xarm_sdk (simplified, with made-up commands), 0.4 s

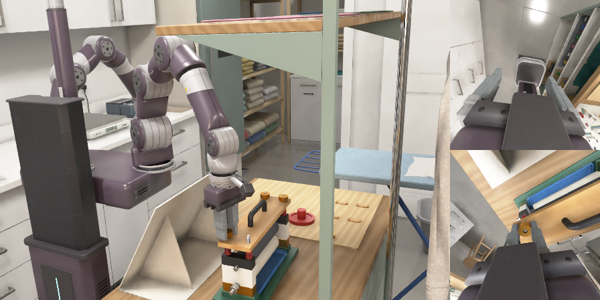R -116 -523 195, 0 -1 -100, 96 -28 0, 27. L 443 134 178, 0 0 -100, 0 -100 0, 94. Base. Camera -985 -994 693, 84 45 -28, 46 -89 -5
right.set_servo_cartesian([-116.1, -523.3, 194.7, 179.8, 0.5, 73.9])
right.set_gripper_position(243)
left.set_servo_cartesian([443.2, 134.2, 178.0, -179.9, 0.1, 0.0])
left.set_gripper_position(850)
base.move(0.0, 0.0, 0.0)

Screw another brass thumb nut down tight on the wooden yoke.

right.set_servo_cartesian([-116.2, -523.0, 193.7, 179.4, 0.5, 72.8])
right.set_gripper_position(379)
left.set_servo_cartesian([443.0, 134.1, 178.1, -180.0, 0.1, 0.0])
base.move(0.1, 0.0, 0.0)
